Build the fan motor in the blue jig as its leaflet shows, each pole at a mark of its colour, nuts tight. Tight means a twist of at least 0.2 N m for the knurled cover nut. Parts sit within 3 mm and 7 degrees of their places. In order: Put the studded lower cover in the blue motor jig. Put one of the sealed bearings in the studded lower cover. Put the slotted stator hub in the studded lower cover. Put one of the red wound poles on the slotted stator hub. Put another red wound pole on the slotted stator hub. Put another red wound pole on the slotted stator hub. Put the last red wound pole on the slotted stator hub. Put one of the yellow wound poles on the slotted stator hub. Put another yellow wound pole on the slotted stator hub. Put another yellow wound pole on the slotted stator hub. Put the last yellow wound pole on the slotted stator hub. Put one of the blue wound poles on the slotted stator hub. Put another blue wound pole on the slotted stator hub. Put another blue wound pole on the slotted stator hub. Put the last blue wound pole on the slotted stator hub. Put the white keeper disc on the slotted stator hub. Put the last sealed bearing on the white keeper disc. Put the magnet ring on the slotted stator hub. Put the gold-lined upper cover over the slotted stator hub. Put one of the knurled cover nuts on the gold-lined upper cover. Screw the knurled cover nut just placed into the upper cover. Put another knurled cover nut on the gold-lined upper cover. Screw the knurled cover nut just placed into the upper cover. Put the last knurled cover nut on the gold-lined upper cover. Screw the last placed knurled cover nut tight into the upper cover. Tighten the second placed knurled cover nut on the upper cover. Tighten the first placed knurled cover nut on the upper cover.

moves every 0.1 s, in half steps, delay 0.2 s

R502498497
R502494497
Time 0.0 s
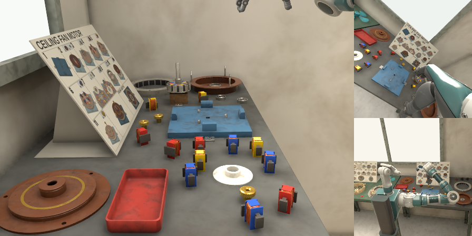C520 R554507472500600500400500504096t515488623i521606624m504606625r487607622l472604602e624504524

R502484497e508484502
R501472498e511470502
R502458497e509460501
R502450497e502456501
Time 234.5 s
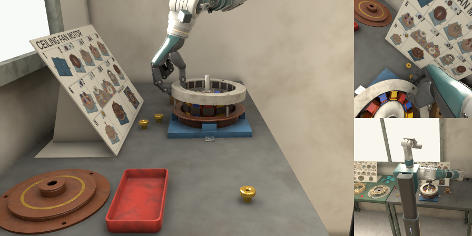C520 R494557466530595499405530499021t516527624i521564626m506562625r490543556l478542551e544498540

R498506499
R501510498500498493500
R502510497500498493500
R502510497
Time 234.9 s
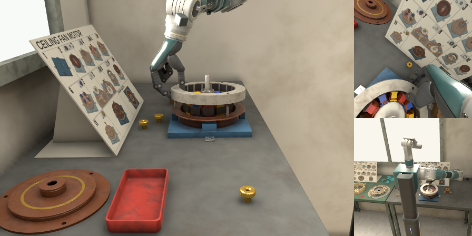C520 R493560466534594499406534500021t516527624i525563626m508563625r490543556l478542551e543499539

R504504498
hold
hold
hold
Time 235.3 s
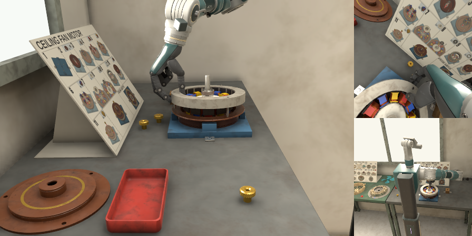C520 R493562466535594499406535500021t516527624i525563626m508563625r490543556l478542551e543500538

R504498498500498500500t499525492i497488497m499491497
Rt500499500i500499500m500499500
Ri500501500m500501500
Rt500498499i500501499m500501499
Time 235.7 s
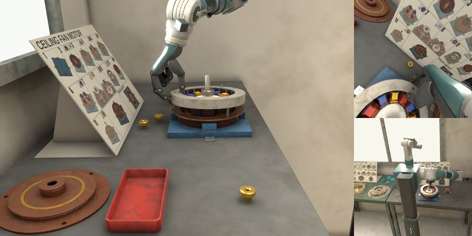C520 R494562466533594499406533499023t516526625i525565626m508564626r490543556l478542551e544500539

R502498497t500499499i500501499m500501499
Rt500497500i500502500m500502500
Rt500494500i500507500m500507500r500498503l501498502
Rt499495501i499507500m499507500r500497504l500499503
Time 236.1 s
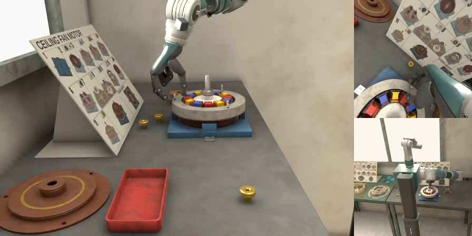C520 R494562466534594499406534499027t516524624i525566626m508566626r490543556l478542551e543500538

Rt499497500r500498507l501498506
Rt499500500m499502500l500499504
Ri499500500r500500504
Rm499500500l500500502
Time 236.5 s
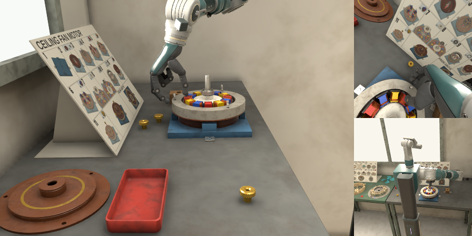C520 R494562466535594499406535499038t515520624i524573626m507573626r490540563l479540556e543500538

Rr500500502
Rr500500502
Rl500500501
R501490498t500495500i500505500m500505500
R501472498t500489500i500511500m500511500
R501458498l501499501
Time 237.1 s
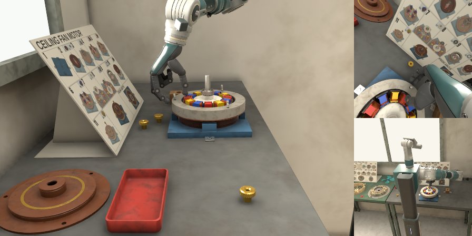C520 R494562466535594499406535499038t515520624i523573626m506573626r490540566l478540558e543500538

R503456499
R504466498
hold
Ri500501500
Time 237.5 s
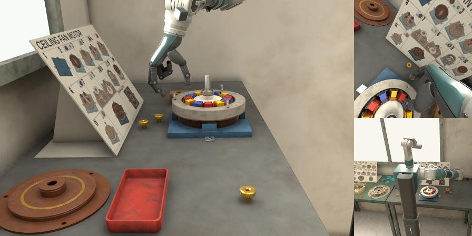C520 R494555466535594499406535499058t515510624i524583626m506583626r490540566l479539559e542497539

R501500498
hold
B499503500
B498510500
B496522500
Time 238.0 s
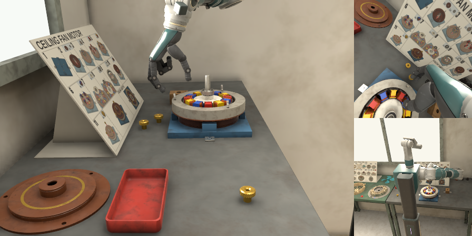C520 R494553466535594499406535499060t515509624i524584626m506584626r490540566l479539560e542496539

B493534500
B491544501
B489553501
B488559500
